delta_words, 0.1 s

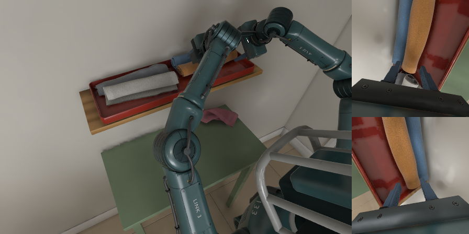R 216 408 689, -29 75 59, -34 -66 67, 50. L 59 407 609, -29 75 59, 33 66 -68, 50. Base. Camera 836, -1 75 67, 100 1 0

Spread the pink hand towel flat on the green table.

R right 11 up 22 near 23 tipnear 4 tipright 2 L right 11 up 22 near 22 tipnear 3 tipright 2
